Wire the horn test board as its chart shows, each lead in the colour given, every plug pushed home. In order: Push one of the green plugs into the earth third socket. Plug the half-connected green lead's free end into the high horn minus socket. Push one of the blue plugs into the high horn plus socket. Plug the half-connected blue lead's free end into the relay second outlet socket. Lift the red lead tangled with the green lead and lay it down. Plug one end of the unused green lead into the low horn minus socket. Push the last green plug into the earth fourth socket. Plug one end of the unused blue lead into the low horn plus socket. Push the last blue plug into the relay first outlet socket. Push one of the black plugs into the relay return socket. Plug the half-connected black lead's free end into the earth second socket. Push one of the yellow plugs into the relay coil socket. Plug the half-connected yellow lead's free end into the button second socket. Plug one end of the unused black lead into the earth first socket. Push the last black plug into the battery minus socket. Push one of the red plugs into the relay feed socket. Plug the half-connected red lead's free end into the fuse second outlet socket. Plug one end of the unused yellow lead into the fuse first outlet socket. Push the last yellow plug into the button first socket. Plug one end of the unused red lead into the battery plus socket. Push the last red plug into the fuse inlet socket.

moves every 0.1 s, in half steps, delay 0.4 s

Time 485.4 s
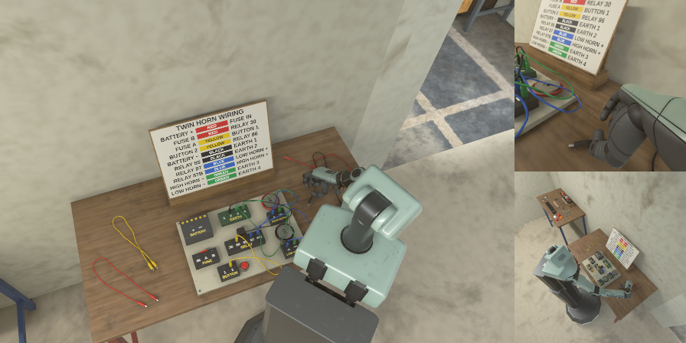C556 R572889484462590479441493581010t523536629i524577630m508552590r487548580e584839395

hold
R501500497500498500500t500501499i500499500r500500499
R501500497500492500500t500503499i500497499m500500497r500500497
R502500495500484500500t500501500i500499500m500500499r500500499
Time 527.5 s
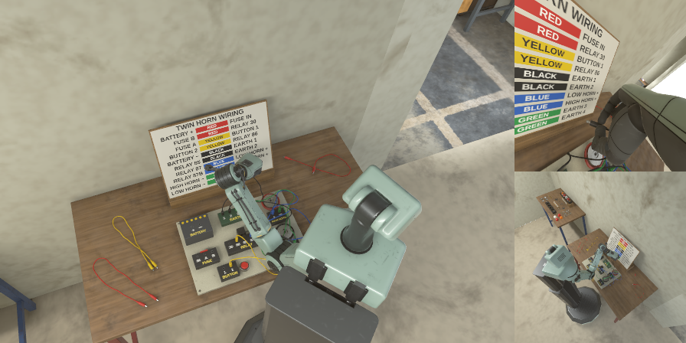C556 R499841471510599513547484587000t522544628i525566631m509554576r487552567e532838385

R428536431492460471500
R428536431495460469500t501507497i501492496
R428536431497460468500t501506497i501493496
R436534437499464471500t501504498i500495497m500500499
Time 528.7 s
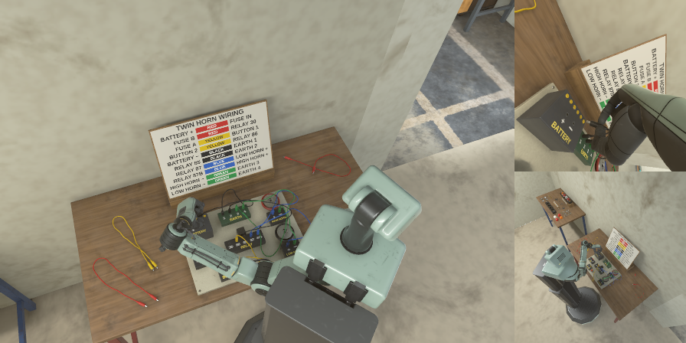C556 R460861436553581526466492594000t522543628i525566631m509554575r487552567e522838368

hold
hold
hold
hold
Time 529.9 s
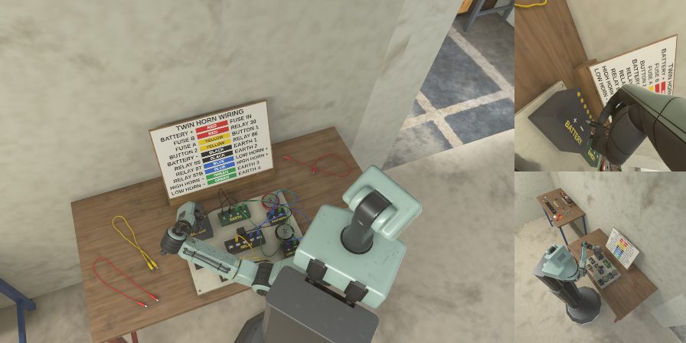C556 R461867437558577527465493594000t522543628i525566631m509554576r487552567e521838368

R504504503
R503504501
hold
R500502500
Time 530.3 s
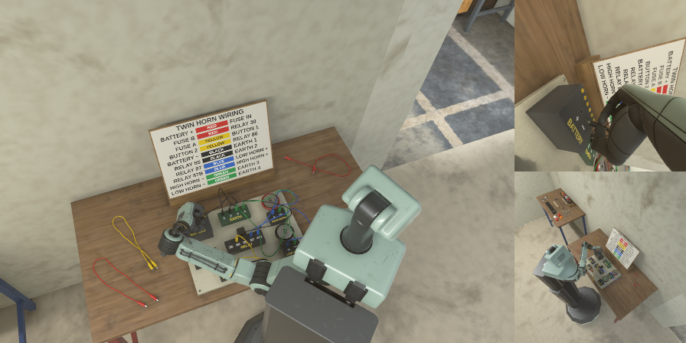C556 R462868439561574528465494594000t522543628i525566631m509554576r487552567e521838368

R495500498502500495500t501506498i501494497
R491500496503500489500i501493496
R487500493505500488500t501508497i501492496
R488500495505502488500i502491495
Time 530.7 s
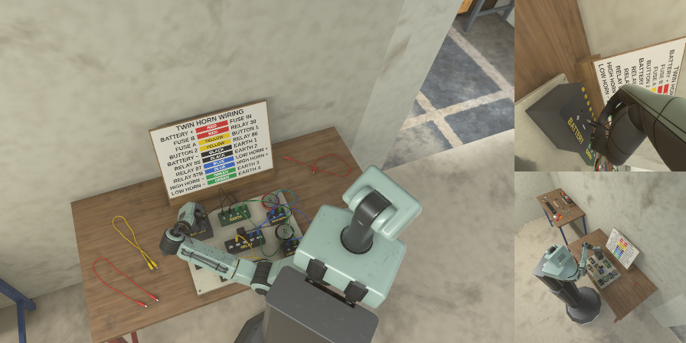C556 R462869439561574528465494594000t522543628i525566631m509554576r487552567e521838368

R490500494503502489500t502509496
R490502494503500489500
R488502495502500487500
R488504495503500489500
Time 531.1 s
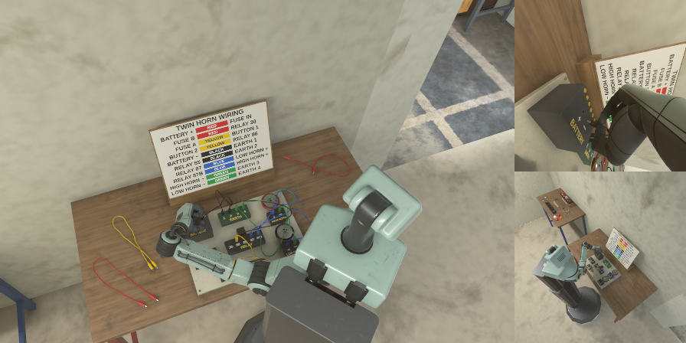C556 R460868438566569529465494593000t522544628i525566631m509554576r487552567e517836368

R491504496503500494500
R496504497501500497500
hold
hold
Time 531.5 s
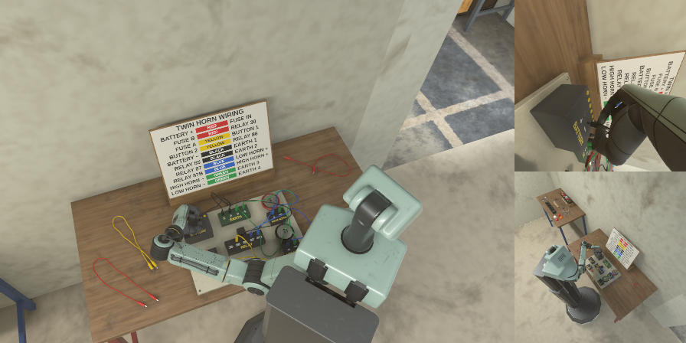C556 R459868437572562531465494594000t522544628i525566631m509554576r487552567e512833368

hold
hold
hold
hold
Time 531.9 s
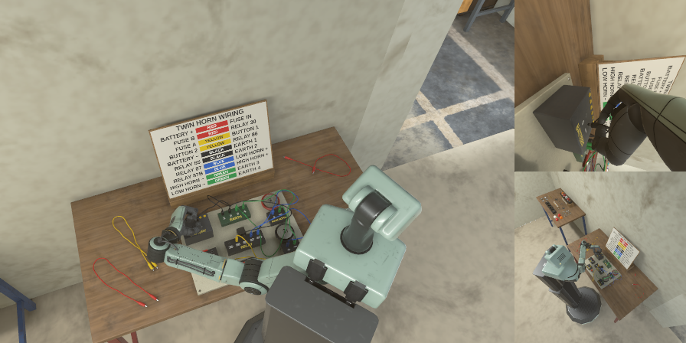C556 R458868437573560531465494593000t522544628i525567631m509554576r487552567e512832368

hold
hold
hold
hold
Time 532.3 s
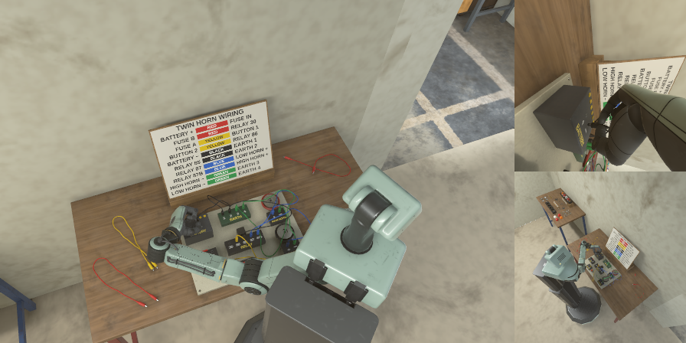C556 R458868437573560531465494593000t522544628i525567631m509554576r487552567e512833368

Rt504515493i503484490m500500501r500499501
Rt505522488i505478484
R501502497t505523487
Ri506477483m500500499
R500504500501500497500r500501500
R499504503503500492500
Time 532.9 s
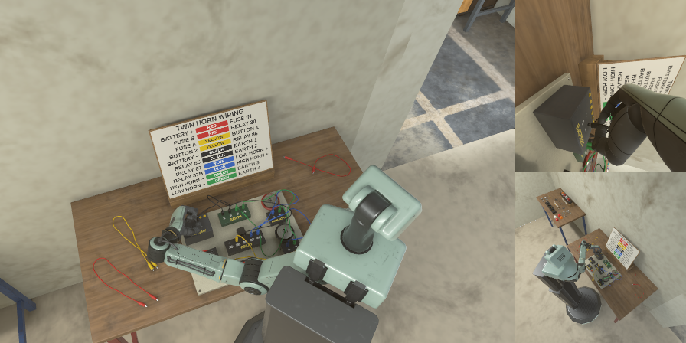C556 R458868437573560531465494593000t522544628i525566631m509554577r487551568e512833368

R500506500503500492500
R503506496
R503506501
R500508504
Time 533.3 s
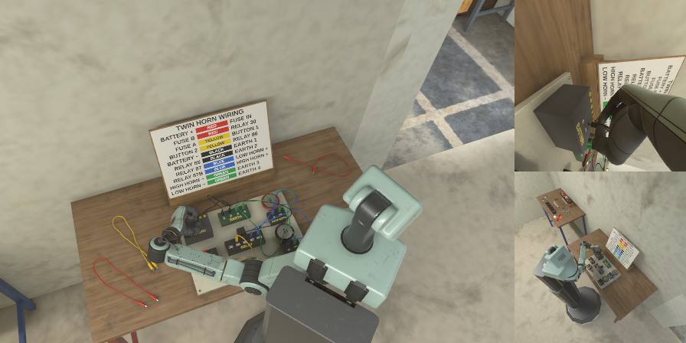C556 R458868437574559532465494593000t522544629i525567631m509554576r487552568e511832368

R500508500498500501500
R502508495497500504500
R500508500497500506500
R497508504497500506500
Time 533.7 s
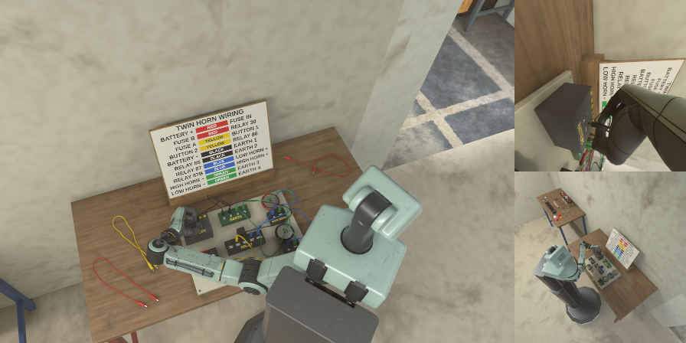C556 R458868437576556532465494593000t522544629i525567631m509554576r487552568e510832368

R499508498
R502506495
R499506498500500500500
R498506501
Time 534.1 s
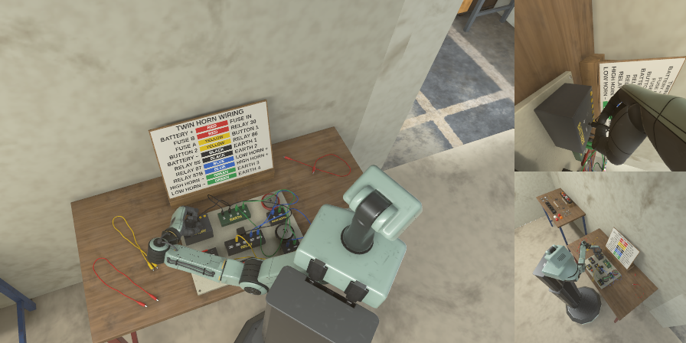C556 R458869437574559531465494594000t521544629i524567631m509554576r487552568e512832368

hold
R499506498
hold
hold
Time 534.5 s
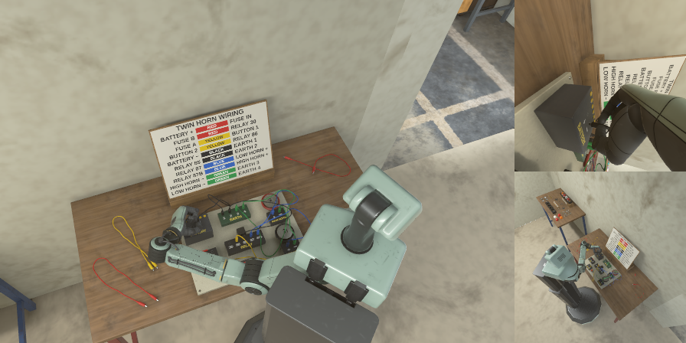C556 R458869437574560531465494594000t521544629i524567631m509554576r487552568e512833368

R499510498
R496512497
R498514496
R503516496
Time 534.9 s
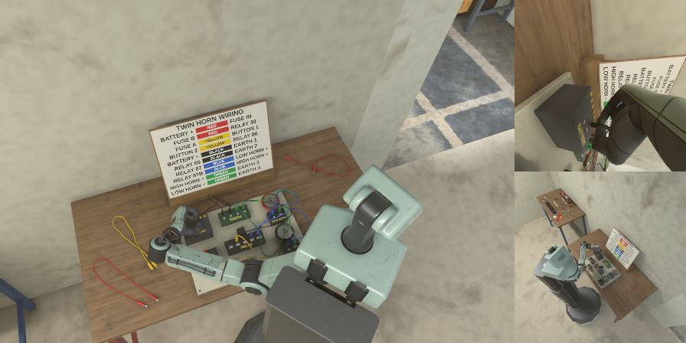C556 R458869437574560531465494594000t521545629i524567631m509554576r487552568e512833368

R505518497
R504518500
R503518501
R500520500
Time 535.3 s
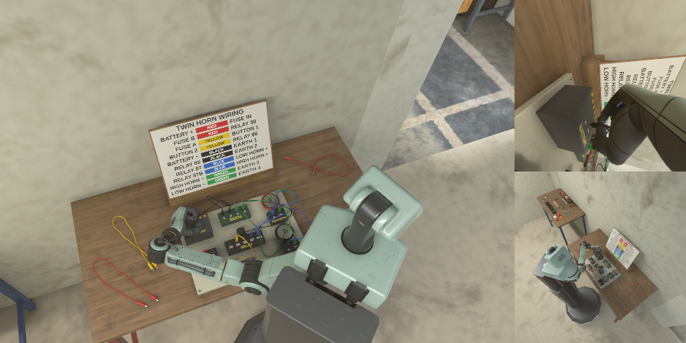C556 R458870437573560531465494594000t521545628i524567632m509554576r487552568e512833368

R498516496
Rt505523486i505477483r500500499
R500514496
hold
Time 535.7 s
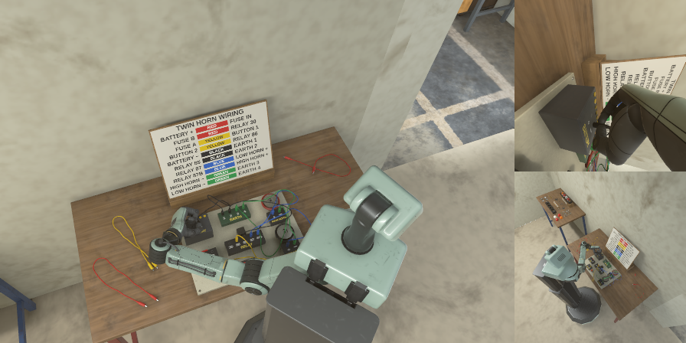C556 R458871437573560531465494594000t520545628i524567632m509554576r487552568e512833368

R501514497
hold
hold
R501506497
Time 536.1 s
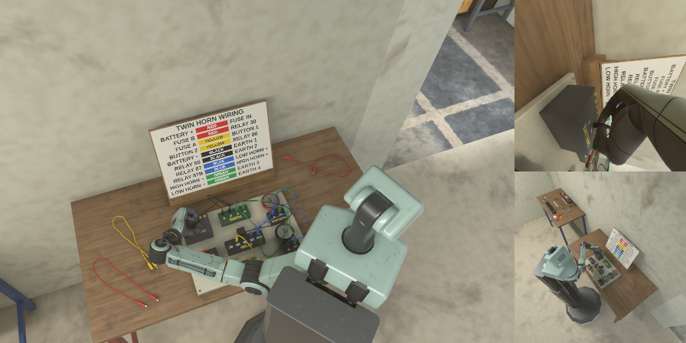C556 R458871437573561531465493594000t520545628i525567632m509554576r487552567e512833368

R500498500
R500496500
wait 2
R499498498t502512494i502487493
R499502498t499500500i500499500
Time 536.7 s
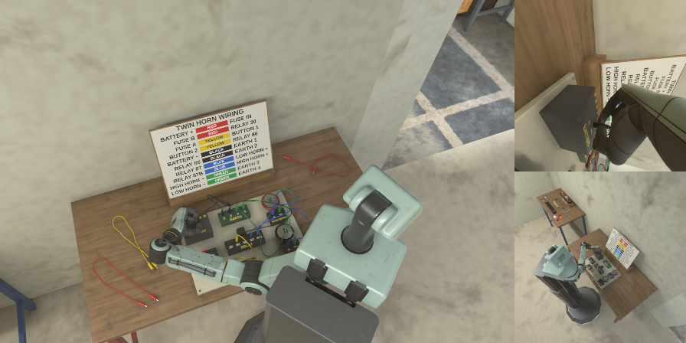C556 R458871437573560531465494594000t520545628i525567632m509554576r487552567e512833368

Rt500499500i500501500
hold
Rt500499500i500501500
Rt500498500
R499498498t501494500i500505500m500500501r500500501
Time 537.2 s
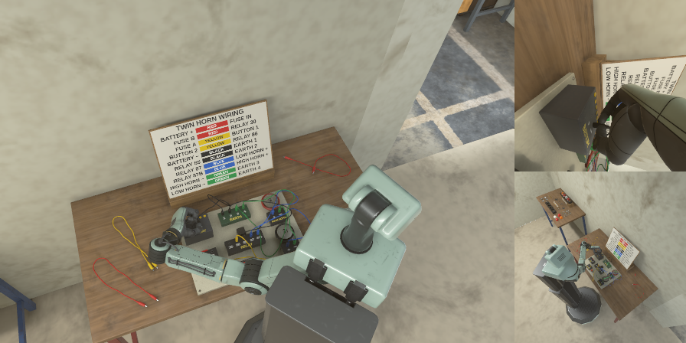C556 R458871437574560531465494593000t520544629i524568632m509554576r487552567e512833368

R495492498t501491500i499510498m500499506r500498505
R488478495499500503500t501494500i499508498m500498509r500498506
R483464493497500508500t501498500i499503499m499498509r500499506
R478450493496500513500t501501500i500499500m499500507r500499506
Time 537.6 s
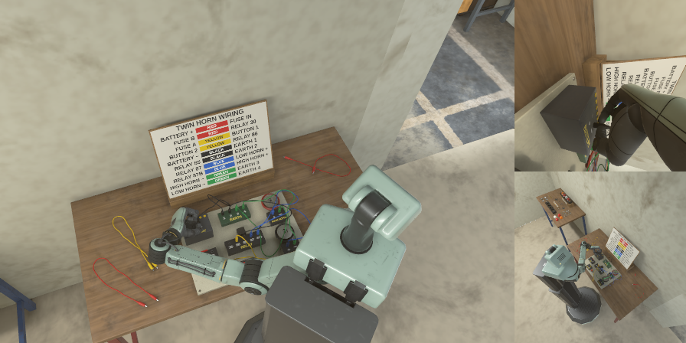C556 R458871437574560531465494594000t520542628i524570632m509554576r487552567e512833368

R478442493495500516500r500499506
R483452493496498513500
R491468496496498509500m500500501r500499502
R496486497m500500501
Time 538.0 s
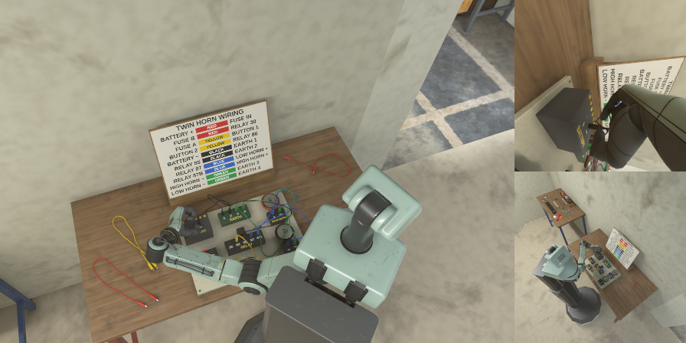C556 R455866436571564530465494594010t521536628i523578630m508552586r487550574e510832368

Rr500500501
hold
hold
R508490498500502500500
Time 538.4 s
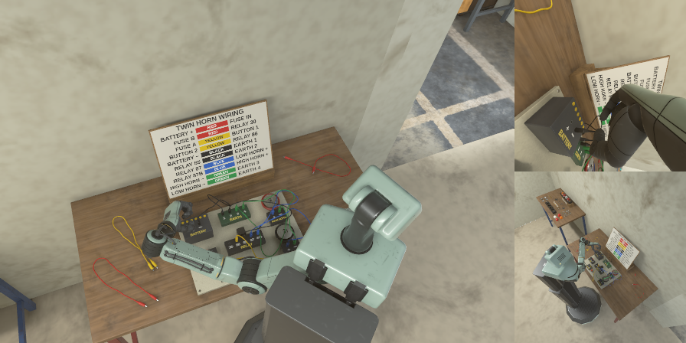C556 R452857434564571529465494593009t522537628i524577631m508552589r487549579e510831368

R517476498
R531464500500504500500
R545456504499508503500
R560456516498510505500
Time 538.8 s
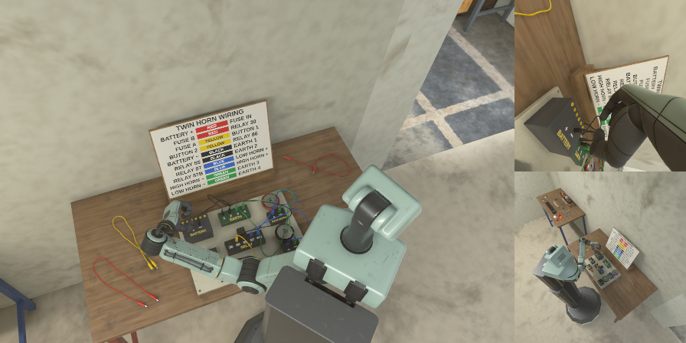C556 R452857434565571528465494594009t522537628i524577631m508552589r487549580e510831368

R573464532497512506500
R582480550496514509500
R586494561495516512500
R588498565497516511500
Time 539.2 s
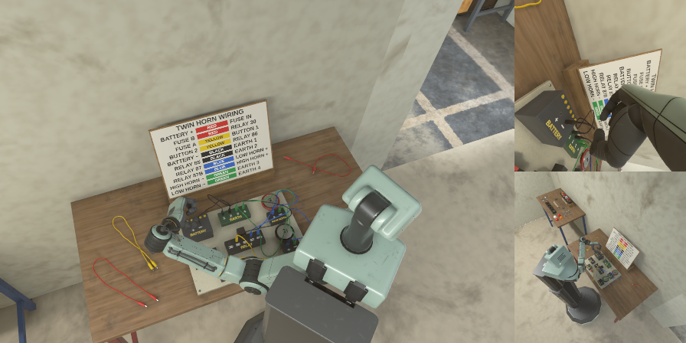C556 R459848435564572526469494595009t522537628i524577631m508552589r487549580e514834369

R588500565497516511500
R587500568498516513500
R587500568498516513500
R587498568498514514500
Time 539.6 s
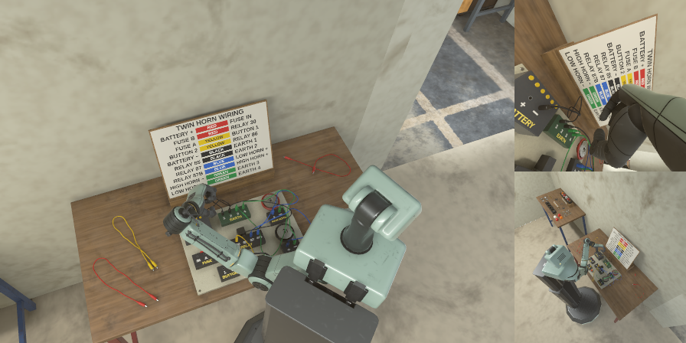C556 R477845446560578516480496598009t522537628i524577631m508552589r487549580e523837375

R586500566499514516500
R585500569500516518500
R584500571500516522500
R582498575501514529500
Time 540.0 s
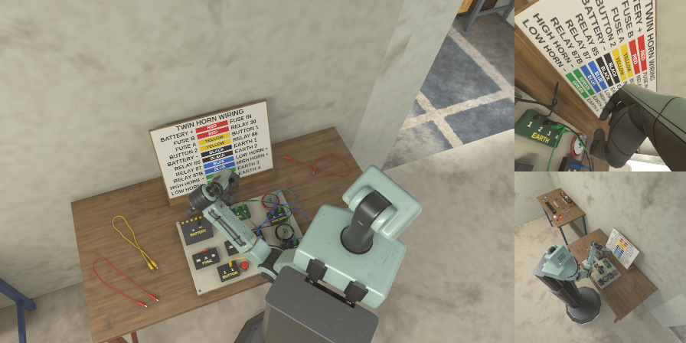C556 R496845460553584507492497600009t522537628i524577631m508552589r487549580e531839382

R578500577503514532500
R578500577503514532500
R578500577504514534500
R576500578507514535500
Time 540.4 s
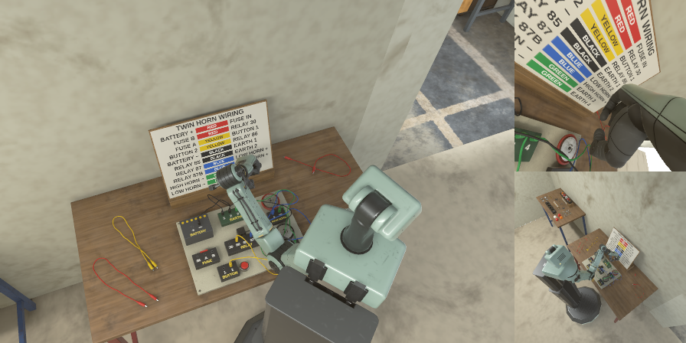C556 R514846475539592500504498600009t522537628i524577631m508552589r487549580e540839390

R576502578507514535500
R575506576508514532500
R570514574508514532500
R559532566509512531500
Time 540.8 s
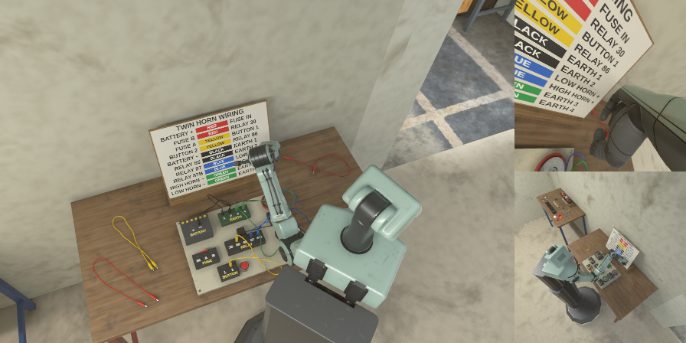C556 R530846493515599499515499599009t522537628i524577631m508552589r487549580e550838399

R548552558510510528500
R536574551509508527500
R527590547509506527500
R523600544510506524500
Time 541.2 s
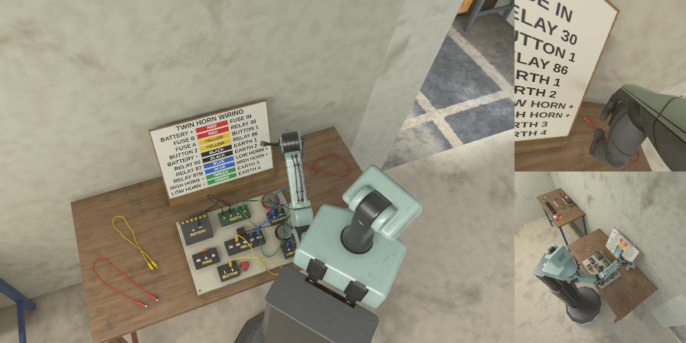C556 R545848509490599503526500597009t522537628i524577631m508552589r487549580e560836405

R519600542510506524500
R516592535510506520500
R514580527508506516500
R507564519506504511500
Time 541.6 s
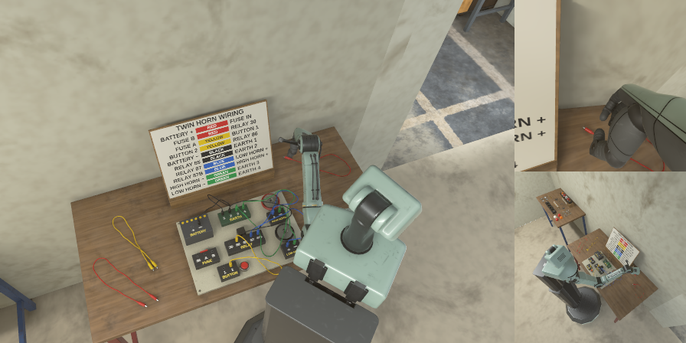C556 R552865521470595509531501595009t522537628i524577631m508552589r487549580e567837403

R501546511505502504500
R497530504503500501500
R497518499
hold
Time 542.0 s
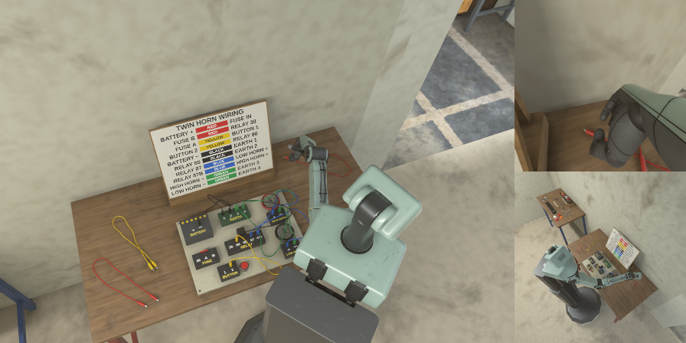C556 R555883529457589515535501594009t522537628i524577631m508552589r487549580e570836405

hold
hold
R496506500500502500500
R492512502500504500500
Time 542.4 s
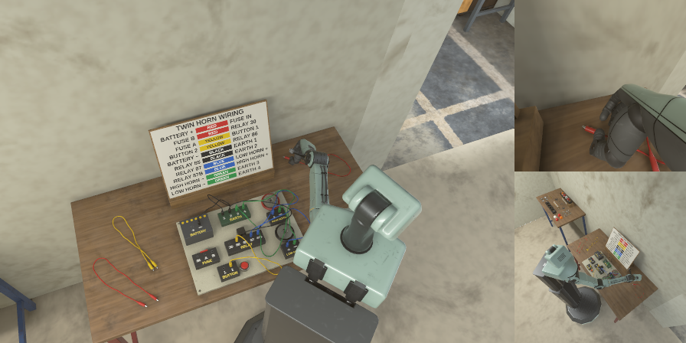C556 R555888530456588516535500594009t522537628i524577631m508552589r487549580e570836405

R489518501500504500500
R488522502500506500500
R492522502
R494520501
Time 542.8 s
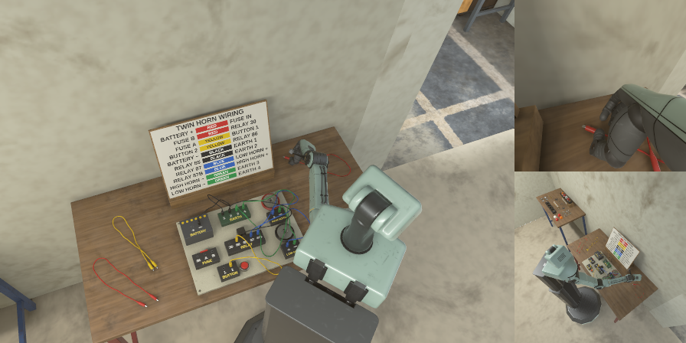C556 R555889530456588517536500593009t522537628i524577631m508552589r487549580e569836404

R497514499
R500510500
R500506500
hold
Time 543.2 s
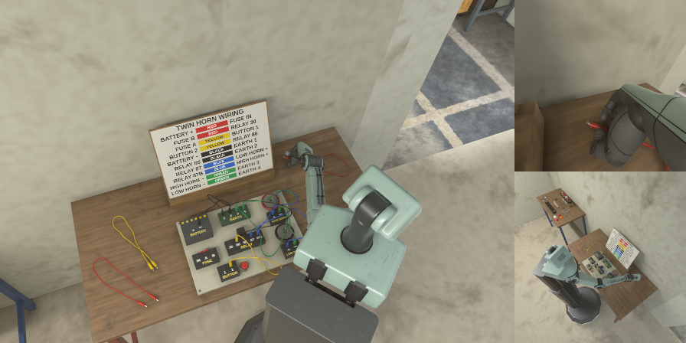C556 R553894530457588518539500592009t522537628i524577631m508552589r487549580e568836405

Rt500500501
Ri500499500
Ri500498500
Rt499504500i500495500
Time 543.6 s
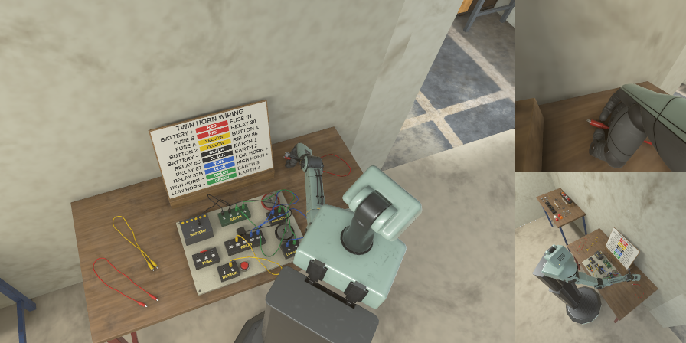C556 R553895530457588518539500592009t522537628i524577631m508552589r487549580e568836405

Ri500495500
Ri500495500
Ri501495500
Ri501495500
Rt500502501i501495500
Rt499503501i500495500
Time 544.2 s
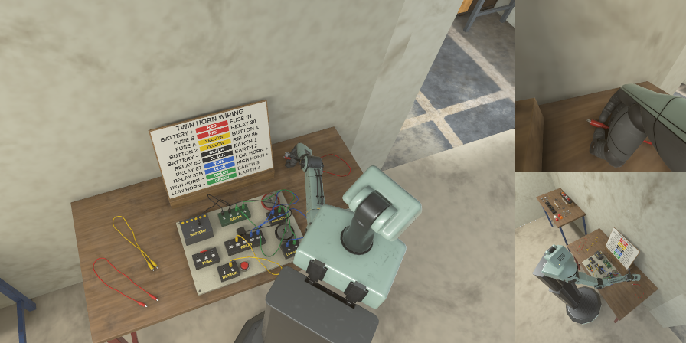C556 R552895530457588518539500592004t523539628i524572631m508552589r487549580e568836405

Rt500504501i499500500
Rt500501499i500499498r500500499
Rt500502498i501496497m500500497r500500497
Rt500504498i501494497m500500496r500500496
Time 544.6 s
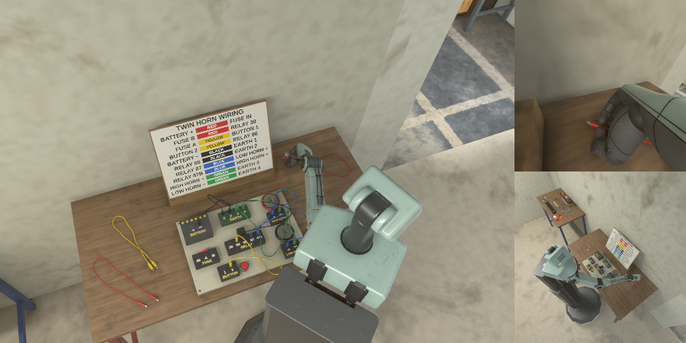C556 R552895530457588518539500592000t523541628i525566631m508552589r487549580e568836405

hold
R500502500i501495498m500500496r500500497
R500498500t500505499m500500496r500500497
R500492500m500500496r500500497
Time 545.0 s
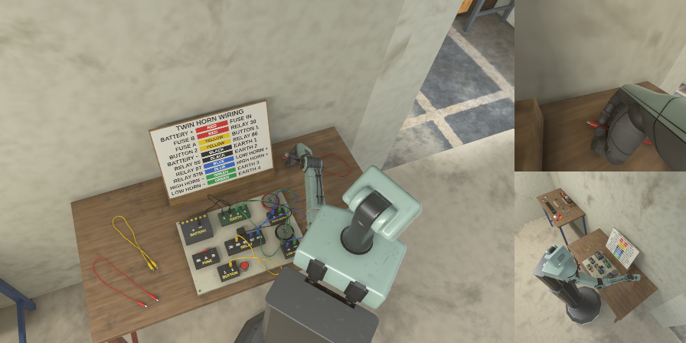C556 R552895530457588518539500592000t523542627i525566630m508552587r487549578e568836405

R500484500m500500496r500500497
R500478500t500503499i501497499m500500496r500501497
R500474500i500497499m500501498
R500472500t500502499m500501500r500501499
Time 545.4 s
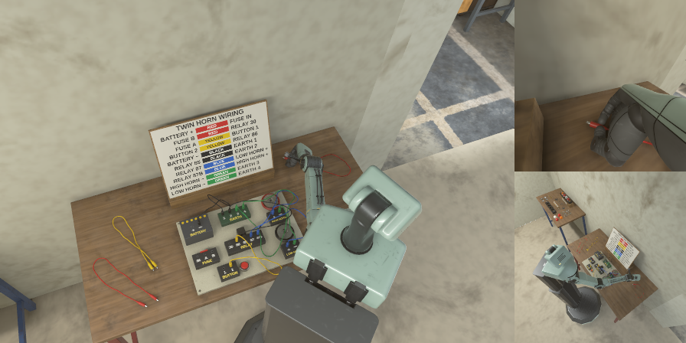C556 R552895530457588518539500592000t523542628i525565631m508553582r487549574e568836405

R500470500m500500501
R500476500m500500502r500500501
R500484500
R500492500
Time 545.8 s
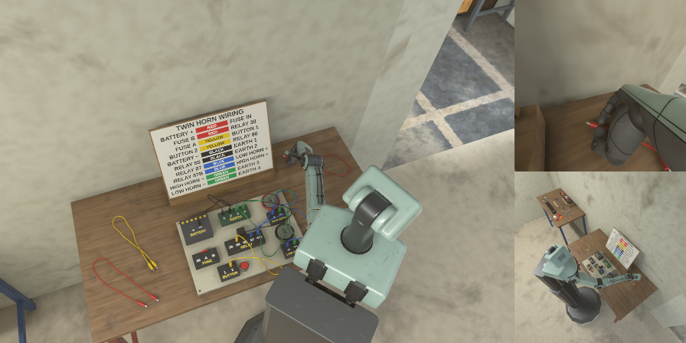C556 R552890530457588518539500592000t522542628i525565631m508553578r487550570e568836404

R500496500
hold
hold
R503490496501500497500t500503498i501496498
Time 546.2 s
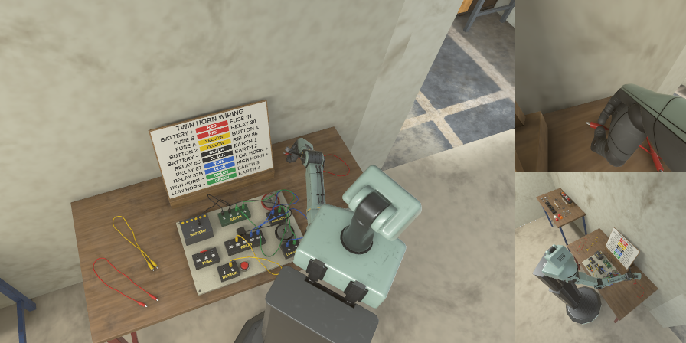C556 R552886530457588518539500592000t522542628i525565631m508553580r487550571e568836404

R506474495502502495500t500504498m500500499r500501499
R511454490503502489500t500505498i501495498m500500498r500501498
R517436485502502483500i501495497m500501497r500501497
R519424481503504480500t501506498m500501497
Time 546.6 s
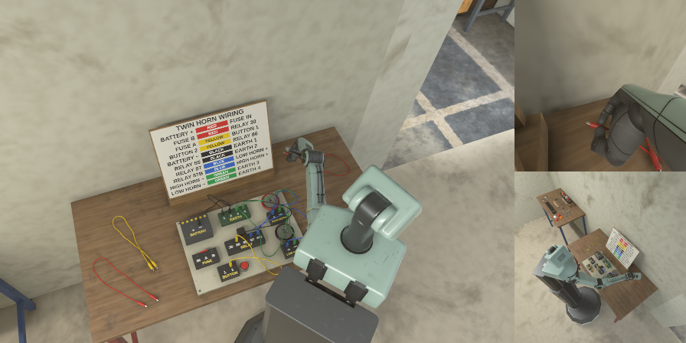C556 R553885530457588518539500592000t522542628i525565631m508553580r487550571e568836404

R521418480505504479500i501494497
R523414479504504478500t501507497i501493496
R522412477502506478500t501508496i501492496
R518414475504506478500t501509496i502491495m500500499r500501499
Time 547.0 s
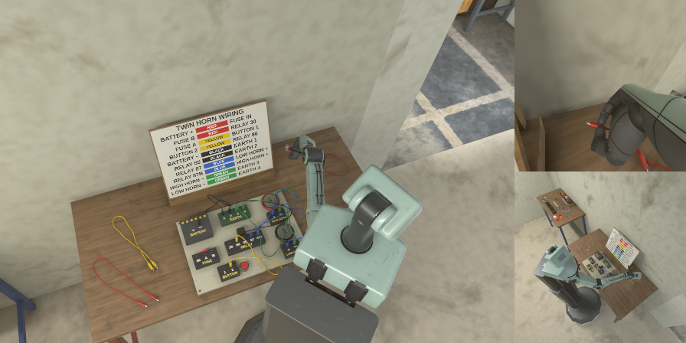C556 R556874528466592521540494591000t522542628i525565631m508554578r487551569e567838401

R516414469504506478500t501510495
R513414460503508476500
R508414451503508476500
R506416443505508475500
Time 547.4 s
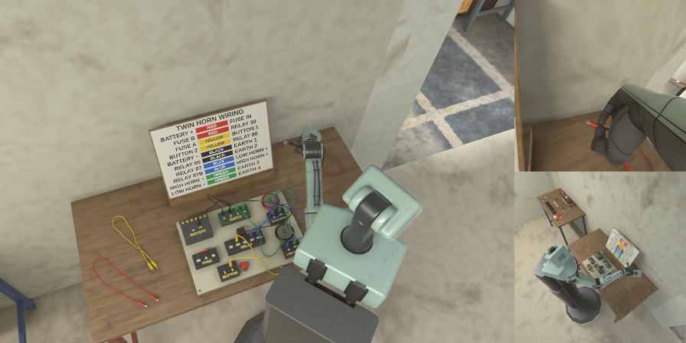C556 R561855523482595526542484589000t522542628i525565631m508554576r487551568e565839399

R504416439505510475500
R502414438503510476500
R502414438503512476500
R503414440505512475500
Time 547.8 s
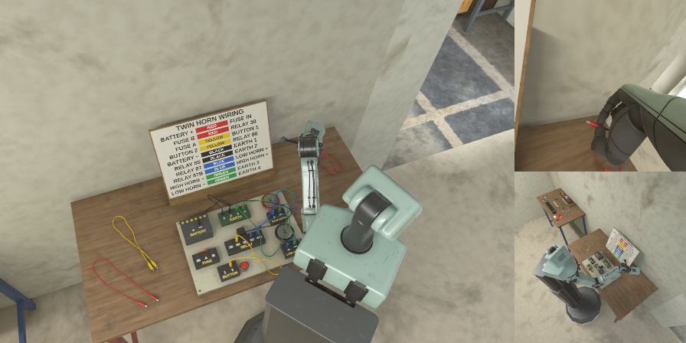C556 R565837514500595531543472586000t522542628i526565631m508554576r487552567e562840397

R502416438505512475500
R499418437503512476500
R495422435501512477500
R483436432502512478500
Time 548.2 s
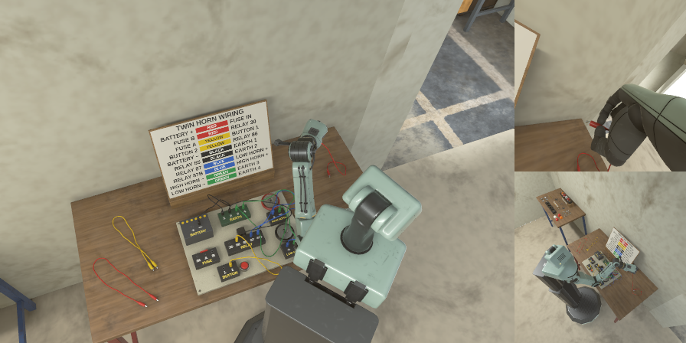C556 R566818500520592534544461581000t522542628i526565631m508554576r487552567e557840397

R469450428503510480500
R455466422502506481500
R446478418501506484500
R441484416502506486500
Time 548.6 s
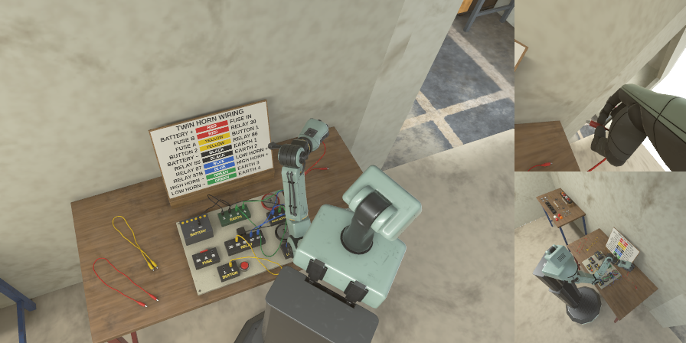C556 R567800486538586535543450575000t522542628i526565631m508554576r487552567e550838397

R439486417502504486500
R439486417500504487500
R439488417500504487500
R438498424499500489500
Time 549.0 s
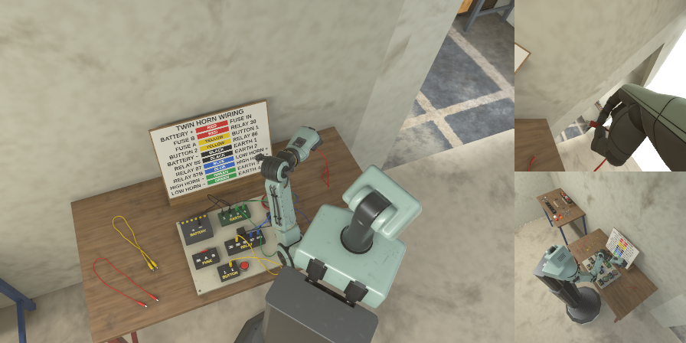C556 R557793469550579536540443571000t522542628i526565631m508554576r487552567e541840389

R436514434497494495500
R435538448495486498500
R434560460490478503500
R434572469487472505500
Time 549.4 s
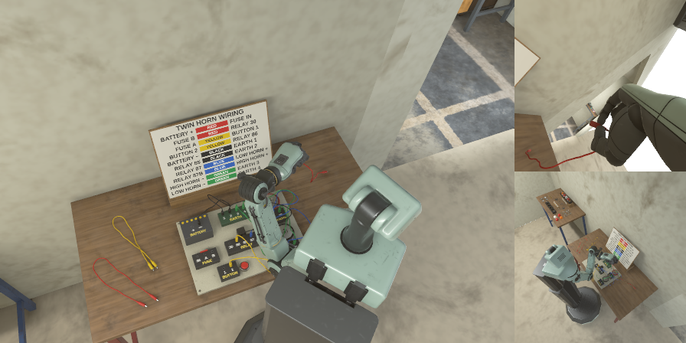C556 R544790451558573536535438570000t522542628i526565631m508554576r487552567e535842378

R433578474485470506500
R433582474486468507500
R433582474486468507500
R433582474484470504500
